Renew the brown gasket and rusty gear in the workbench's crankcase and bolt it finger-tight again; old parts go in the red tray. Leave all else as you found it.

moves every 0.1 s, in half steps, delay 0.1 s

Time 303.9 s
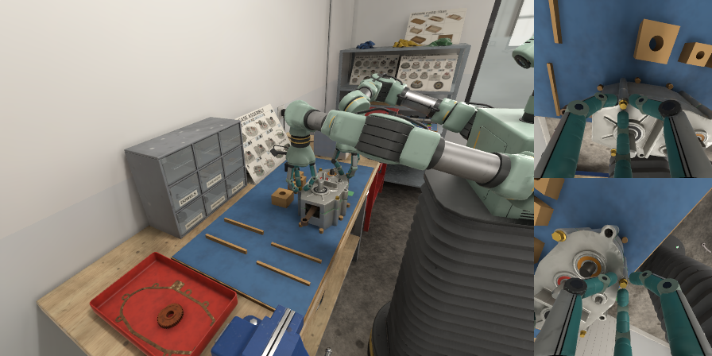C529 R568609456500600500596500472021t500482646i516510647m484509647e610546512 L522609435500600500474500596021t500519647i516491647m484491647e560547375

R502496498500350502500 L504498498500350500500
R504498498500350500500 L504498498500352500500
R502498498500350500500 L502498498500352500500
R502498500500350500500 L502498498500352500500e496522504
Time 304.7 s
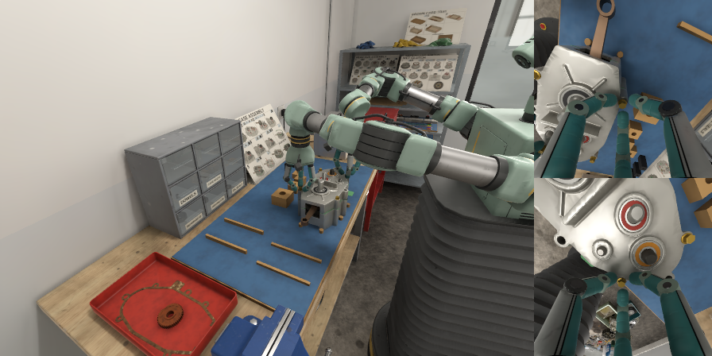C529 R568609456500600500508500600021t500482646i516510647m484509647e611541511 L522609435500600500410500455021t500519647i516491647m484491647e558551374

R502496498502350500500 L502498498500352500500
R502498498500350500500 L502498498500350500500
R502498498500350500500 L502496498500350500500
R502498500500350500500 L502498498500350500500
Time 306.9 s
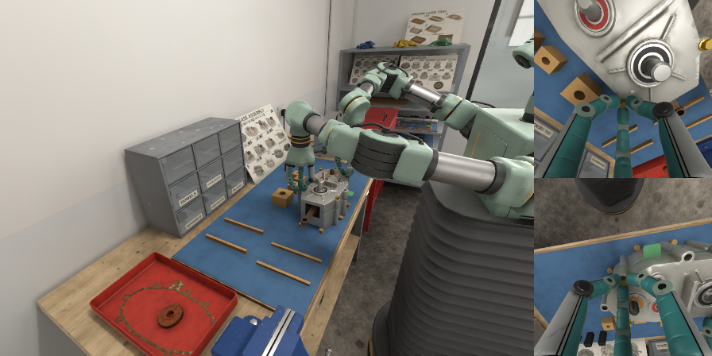C529 R568609456500600500406500466009t500487647i512507647m491505648e612537509 L522609435500600500577500436008t500512647i511494647m490494647e557555373

R504498498500548500500m503498497 L504496498500548500500t500493497
R502498498500594500500i494496497 L502496500500594500500
R502498500500630500500 L502496500500628500500
R502498500500642500500m504498498 L502496500500640500500
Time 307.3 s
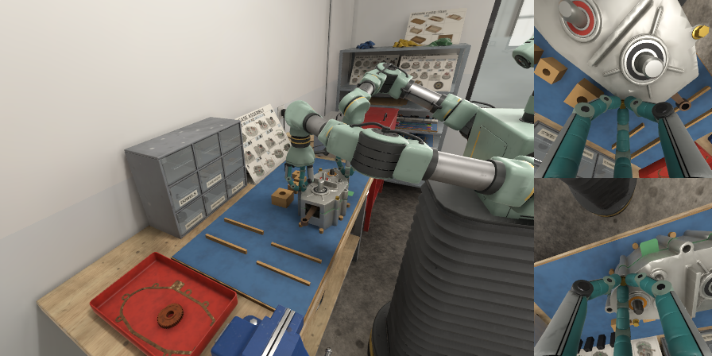C529 R568609456500600500401500488007t500488647i511506647m491505646e612537510 L523609435500600500561500420007t500511647i510494647m490495647e557555374

R502498500500644500500t500505497i494497497 L502496498500644500500
R502498498500646500500i493497497 L502496498500646500500
R502498500500646500500t500506497i493498497m504497498 L502496500502646500500
R500498500500646500500t500505498 L502496500502644500500t500495498i496506497
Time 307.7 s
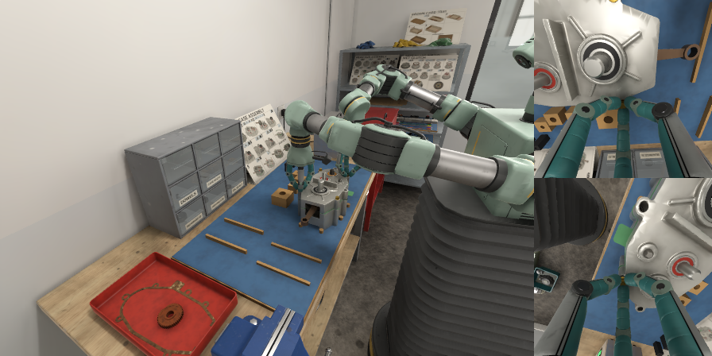C529 R568609456500600499425500566006t500488647i511505647m492505646e612539510 L523609435500600500481500402006t500511647i509493647m490495647e558552374

R500498500500646500500 L502496500500644500500
R500498500500646500500 L502496500500644502500
R502498500500646500500 L502498500500646502500
R502498500500646500500 L502496498500646500500
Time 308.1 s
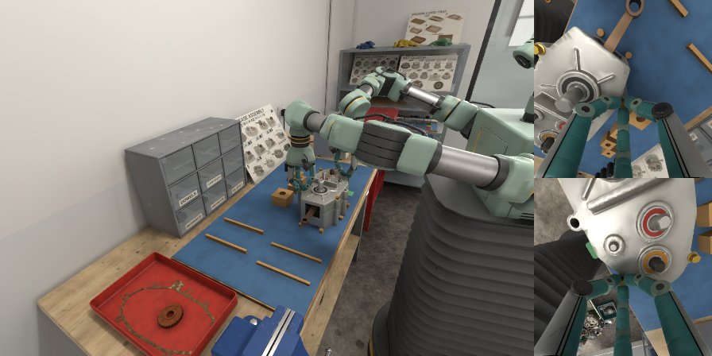C529 R568609456500600500501500600006t500488647i510504647m491505646e611541511 L522609435500600500414500449006t500511647i510494647m490495646e559550374

R502498500500646500500i495499498m504496497 L502496498500646500500
R500498500500646500500 L502496500500644500500
R500498500500646500500 L502498500500644500500
R502498500500646500500 L504496498500644500500
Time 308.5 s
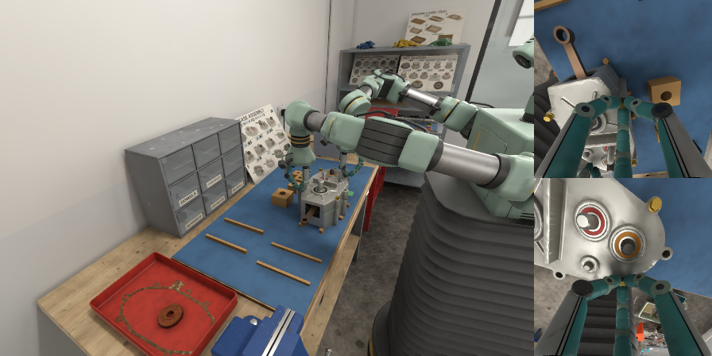C529 R568609456500600499583500556006t500489647i509505646m490505646e611544512 L522609435500600500409500542006t500510647i510494647m490495647e559548375

R502498500500646500500 L502496498500644500500
R502498500500646500500 L502496498500644500500
R502498500500646500500 L502496498500646500500
R502498500500646500500 L502496498502646500500
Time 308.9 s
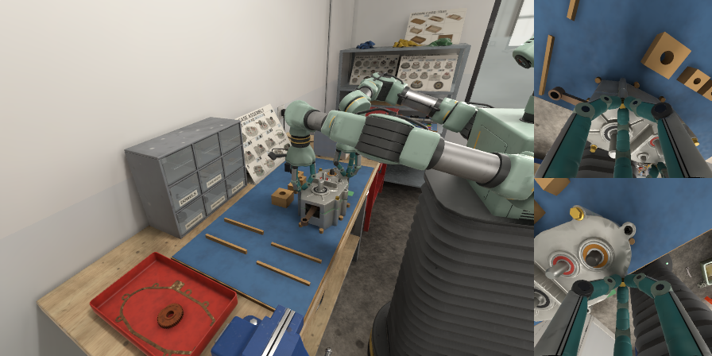C529 R568609456500600499599500484006t500489646i509505647m490506646e610546512 L522609435500600500462500592006t500510647i510494647m490495647e560548375

R502498500500646500500 L502496498502646500500
R502498500500646498500 L502496498500644500500
R500498500500646498500t500504498m505494497 L502496498500644500500
R500498500500646500500i495498498 L502498500500644500500m508501496
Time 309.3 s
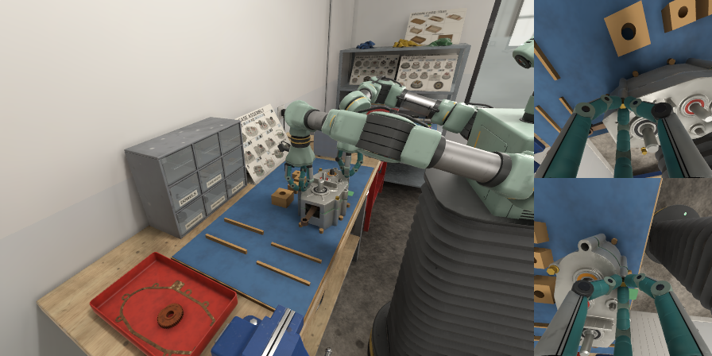C529 R568609456499600500552500415006t500490646i509506647m490506646e609549513 L522609435500600500545500589006t500511647i510495647m489495647e560547375

R502498500500646500500 L502496498500644500500
R502498500500646500500m505494497 L502496498500646500500
R502498500500646500500 L502496498500646502500
R502498500500638500500 L502496500500638500500i495503497m506502497
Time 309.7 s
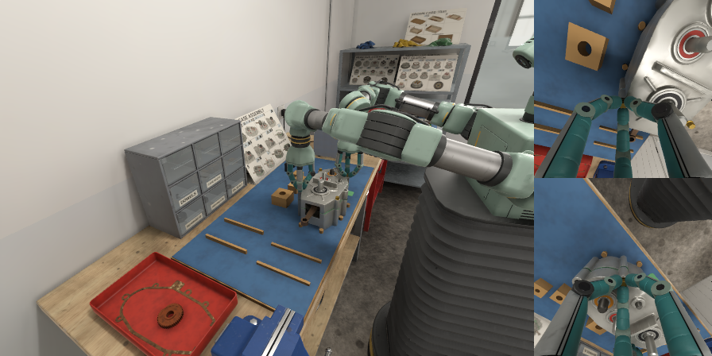C529 R568609456500600500469500405006t500490646i510506647m490506646e608553513 L523609435500600500597500525006t500511647i510495647m490494646e560546375

R502498500500598500500 L502496500500598500500
R502498500500552500500
Ri493498497m505495497
hold
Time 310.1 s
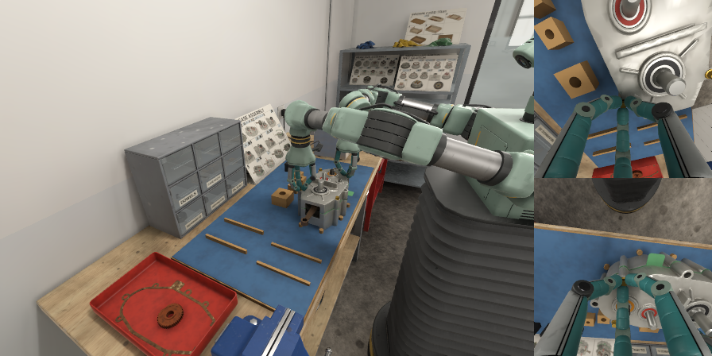C529 R568609456500600500418500442006t500490646i511506647m490505646e608557514 L522609435500600500592500462006t500511647i510495646m490494646e560545376

hold
R500498500500490500500t500503499i494499498m504496498 L502496500500492500500t500495498i496502498m504502498
R500498500500476500500t500501499i498499499m501499499 L502496500500478500500t500498499i499501499m501501499
R500498500500438500500t500499500i501500500m499500500 L502496500500438500500t500501500i501500500m499500500
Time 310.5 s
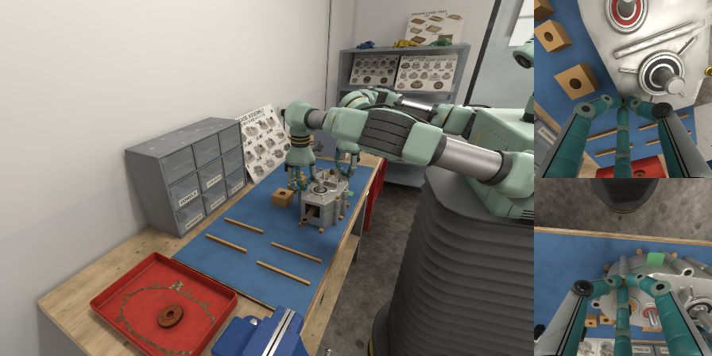C529 R568609456500600500418500443006t500490646i511506647m491505646e608557514 L522609435500600500592500461006t500511647i510495646m490494646e560545376

R502498500500398502500t500498500i502501500m498501500 L502498498500398502500t500502500i502499500m498499500
R502498500500368502500t500497500i503502500m497502500 L504498498500368502500t500503500i503498500m497498500
R504498498500358502500t500496500i503502500m496503500 L504498498500360500500t500503499i504497500m496498500
R504496498502356500500t500495500i505502499m495503500 L504498498502358500500t500506499i504497500m495497500
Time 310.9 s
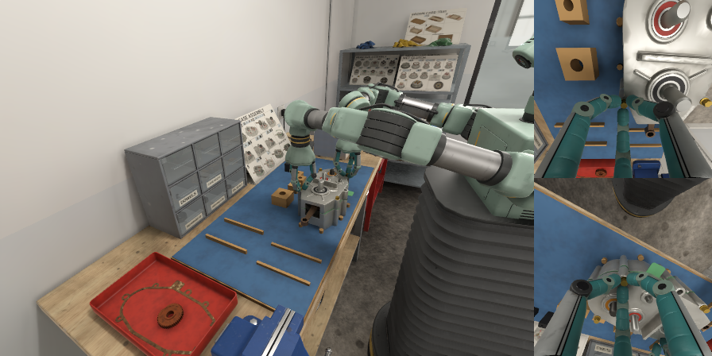C529 R568609456500600499454499411011t500487646i513508648m489506646e608554514 L522609435499600500600501509011t500514648i512495646m488493646e560545376

R504496498502356500500t500496500i503501499 L504498498502358500500t500504499i503497500m497498500e496514504
R502496498502356500500i501501499 L504498498500356500500
R502498496500356500500 L504498496500356500500
R502498498500356500500 L502498498500356500500t500499500
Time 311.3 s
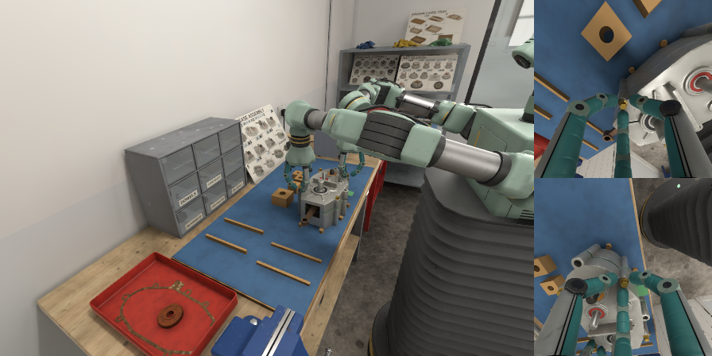C529 R568609456500600500537500407020t500482646i517509647m484509646e609550513 L522609436500600500560500580021t500519647i515491646m484491646e560546375

R502498498500356500500 L502498498500358500500
R502496498500356502500 L502498498500358500500
R502498498500356500500 L504498498500358500500
R502498498500356500500 L504498498500356500500
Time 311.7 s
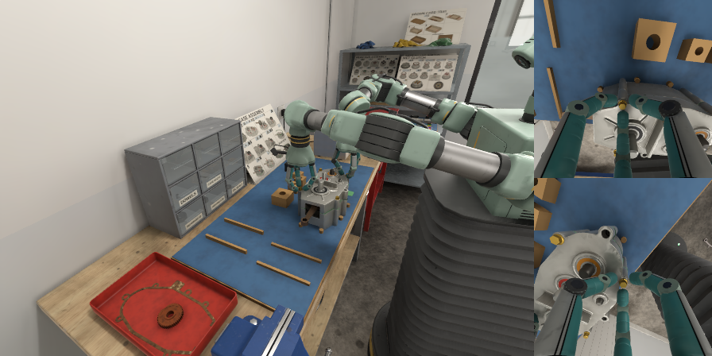C529 R568609456500600500594500466021t500482646i516510647m484509646e610546512 L522609436500600500479500598020t500518647i516491646m484491646e560547375

R502498500500356500500 L504498498500356500500e496518504
R502496498500356502500 L502498496500356500500
R502496500500356502500 L502498496500358500500
R502496498500356502500 L502498498500358500500
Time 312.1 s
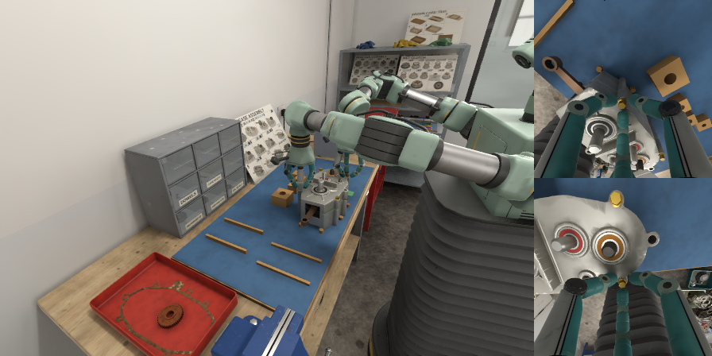C529 R568609456500600500587500549021t500482646i516510647m484509646e611543512 L522609436500600500413500549020t500518647i516491646m484491646e559549374

R502498498500356500500 L504496498500358500500
R502498498500356500500 L504496498500356500500
R502498500502356500500 L504496498500356500500
R502498500500356502500 L504498498500356500500
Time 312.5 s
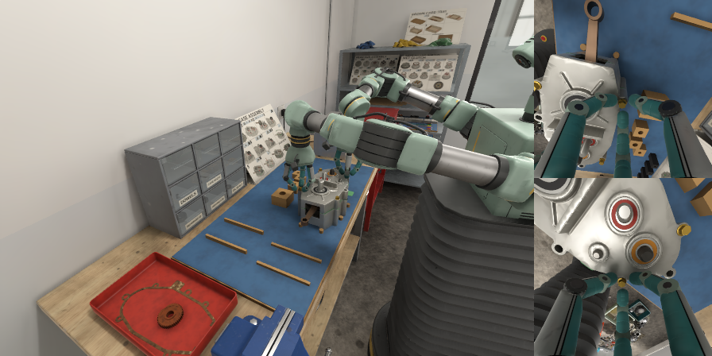C529 R568609456500600500511500599021t500482646i516510647m484509646e611540511 L522609435500600500409500458020t500518647i516491646m484491646e558550374

R502498498500356502500 L504498498500358500500
R504498498500356500500 L502498498500358500500
R502496498502356500500 L502498498500358500500
R502498498502356500500 L502498498500356500500
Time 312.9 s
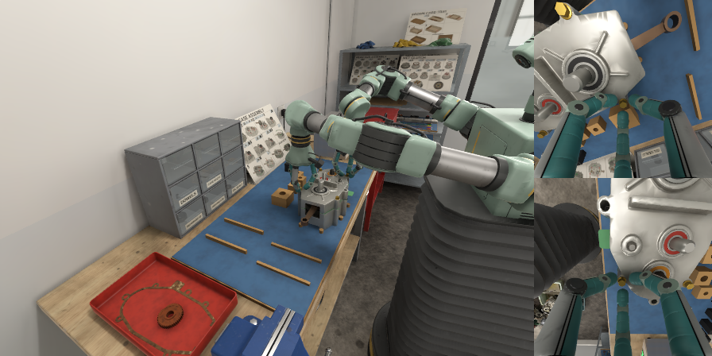C529 R568609456500600499440500580021t500482646i516510647m484509646e612539510 L523609436499600500461500408020t500518647i516491646m484491646e558551374

R502498498500356500500 L504498498500356500500
R502498498500356500500 L502498498500356500500
R502496498500364500500 L502498498500366500500
R502496500500404500500 L504498498500404500500
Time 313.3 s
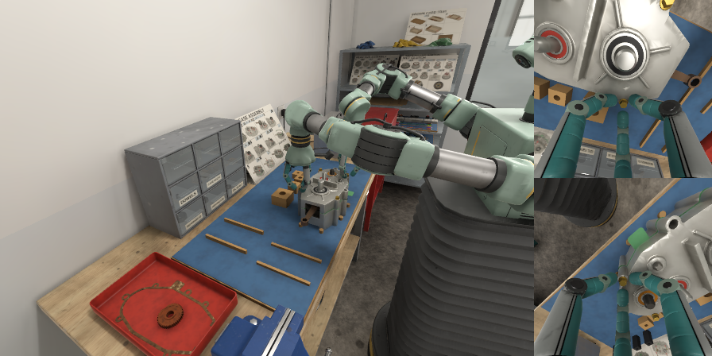C529 R568609456500600500400500508021t500482646i516510647m484509646e612537510 L522609435499600500544500410020t500518647i516491646m484491646e558553374

R502498498500448500500
hold
R502498498
hold
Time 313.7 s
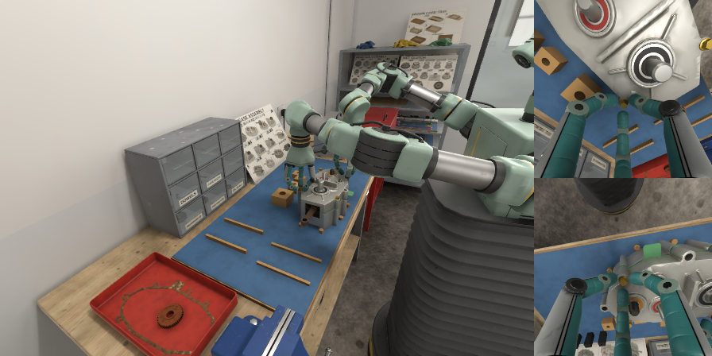C529 R568609456500600500406500465021t500482646i516510647m484509646e612537509 L522609436500600500577500436020t500518647i516491646m484491646e558554374

Rt500504500i497497500m503498500 Lt500496500i497502500m503502500
Rt500505500i496497500m504498500 Lt500495500i496502500m504502500
Ri496497500m504498500 Lt500495500i496502500m504502500
Rt500505500i495497500m504498500 Lt500495500i496502500m504502500
Rt500505500i495497500m504498500 Lt500495500i496502500m504502500
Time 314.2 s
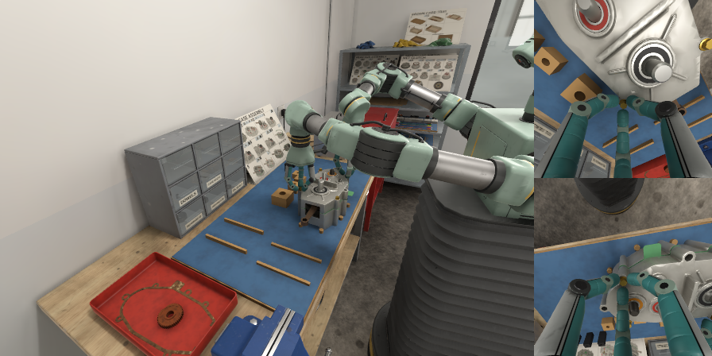C529 R568609456500600500406500465013t500486646i513507647m487507646e612537509 L523609436500600500576500436013t500514647i513493647m487493646e558554374

Rt500505500i499500500m504498500 Lt500500499i496503500m504502500
Rt500499500i500500499m504498500 Lt500501499i495503500m500501500
Rt500502499i496497498m502499499 Lt500495498i496502498m504503498
Rt500505497i492495496m504497497 Lt500492497i495503496m506504496
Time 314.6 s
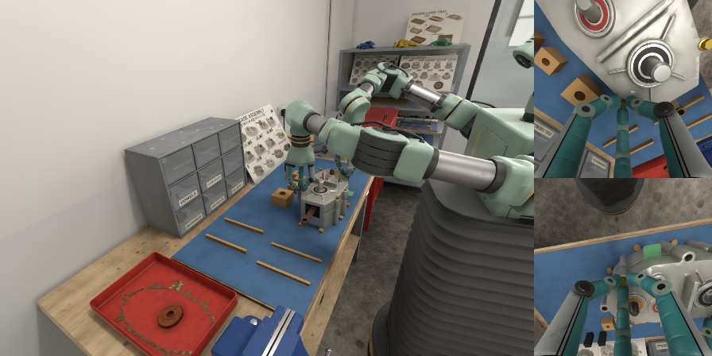C529 R568609456500600500406500465008t500489647i512507648m490506647e612537509 L523609435500600500576500436009t500513647i510494648m489494647e558554374

Rm503498498 Lt500493498i497502497m506503497
R504498498500508500500t500505498i493496497 L502498498502506500500t500495498m505502497
R502498500500548500500 L502498498502546500500
R502498500500594500500 L502498498500592500500m504503498
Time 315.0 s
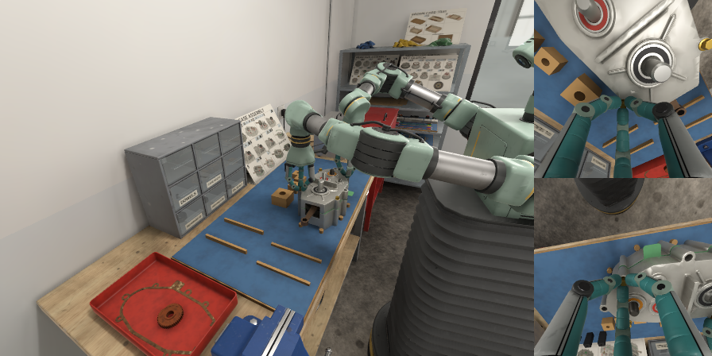C529 R568609456500600500406500466007t500489647i511506647m491505647e612537509 L523609435500600500576500435007t500511647i510494647m490494647e558554374

R502498500500630500500m504498498 L502498498500630500500i496503498
R502498500500644500500 L502498500500642500500t500495498i495503497
R502498500500646500500i493496496m504498497 L502498498500644500500m505504497
R502498500500646500500t500506497i492496496 L502498498500644502500i494503497
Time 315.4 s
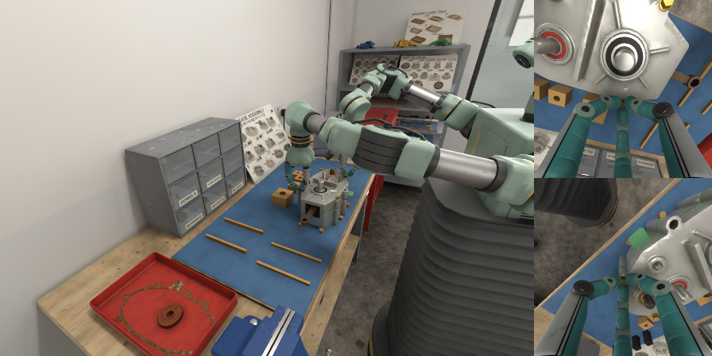C529 R568609456500600500404500529007t500489647i511506647m491505646e612538510 L523609435500600500523500403007t500511647i510494647m490494647e558553374

R502498500500646500500 L500498498500644502500
R502498500500646500500 L502498500500644500500
R500498500500646500500i493496497 L502498500500646500500
R500498500500646500500 L502498500500646500500
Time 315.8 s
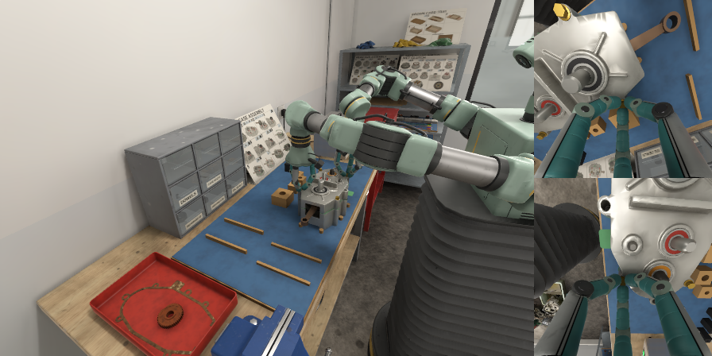C529 R568609456500600500459500591006t500488647i510506647m491505646e611540511 L522609435499600500442500418007t500511647i510494647m490494646e558551374

R500498502500646500500 L502498500500646500500
R502496502500646500500 L502498498500644500500
R502496502500646500500i496496497m505498498 L502498498500644500500
R502498502500648500500 L502498498500644500500
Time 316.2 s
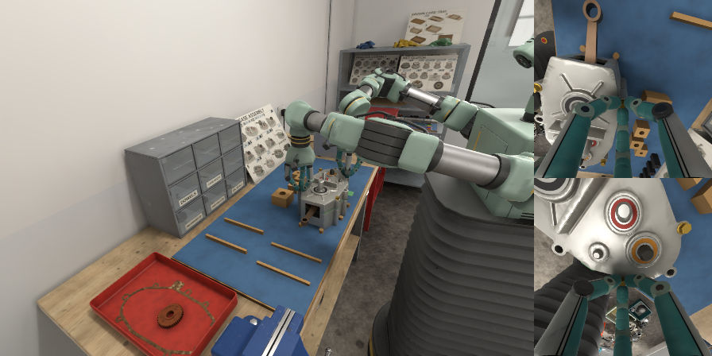C529 R568609456500600500543500590006t500488647i509506647m490505646e611542511 L522609435500600500400500490007t500511647i510494647m490494646e559549374

R502498502500648500500 L502498500500644500500
R502498502500648500500 L502498498500644500500
R502496502500646500500 L502498498500644500500
R502498502500646500500 L502498498500646500500i495505496m506503497
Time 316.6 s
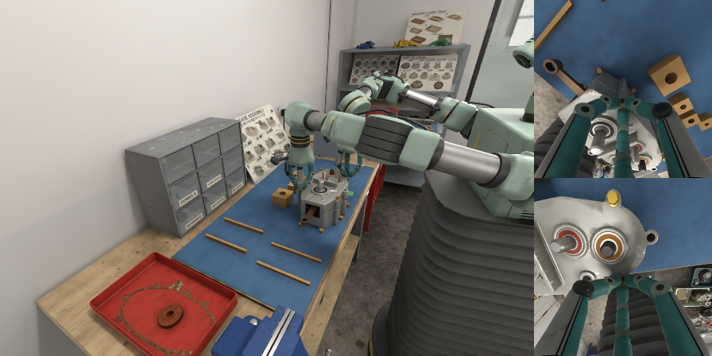C529 R568609456500600499597500526006t500489647i509505646m490505646e611545512 L522609435500600500427500568007t500510647i509494647m490494646e559548375

R502498502500646500500 L502498498500646502500
R502498500500646500500 L502496498502644500500
R502498500500646498500i497496498m506495496 L502496498502644500500
R502498500500646498500 L502498498500644500500
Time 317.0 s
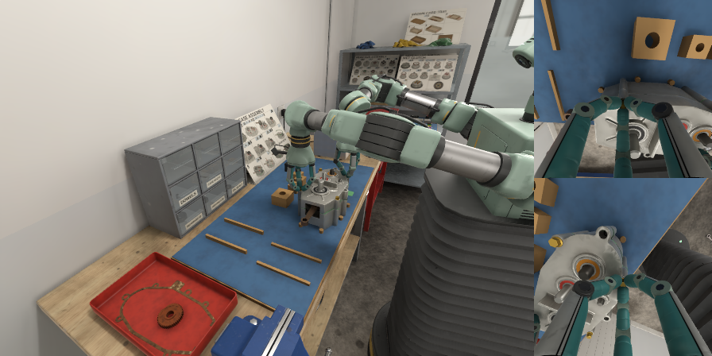C529 R568609456499600499582500443006t500490647i509506646m489506647e610548513 L522609435499600500504500600006t500511647i509494646m490494646e560547375

R502498500500646498500 L502498498500644502500
R502498500500646500500i496496498m506495497 L502498498500644500500i496503498
R502496500500646500500i495497498 L502498498500646500500
R502498500500646500500 L502498498500646500500
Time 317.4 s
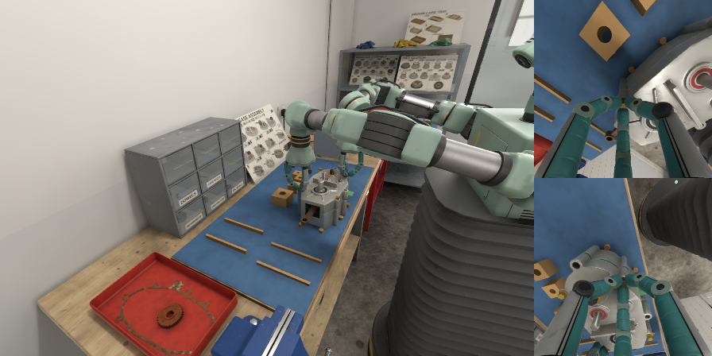C529 R568609456500600500511500401006t500490646i510505647m490506646e609551513 L522609435499600500578500563006t500511647i509495646m490494646e560546375

R502498500500646500500 L502498498500646500500
R502498500500638500500 L502498498500636500500
R502498500500598500500 L502498498500596500500
R502498500500552500500 L502496498500550500500
